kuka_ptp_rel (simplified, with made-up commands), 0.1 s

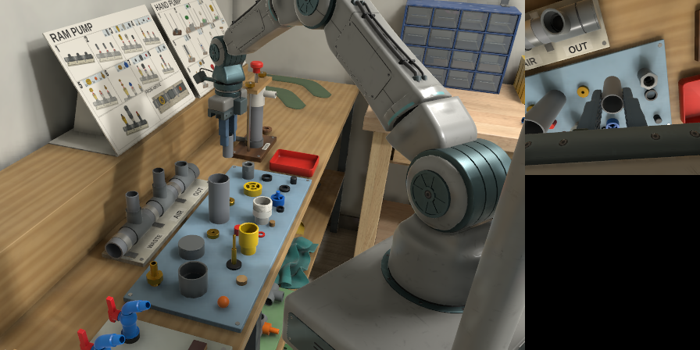R joints 10 53 7 70 -7 57 -25, 698 -67 930, 0 0 -100, 39 -92 0, 25. Torso joints 564. Base. Camera -204 589 1433, 67 -57 -48, -64 -77 4

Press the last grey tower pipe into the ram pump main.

PTP_REL {A1 -1.90, A2 1.58, A3 -0.02, A4 -3.46, A5 0.03, A6 1.86, A7 1.52}
GRIP(0.0)
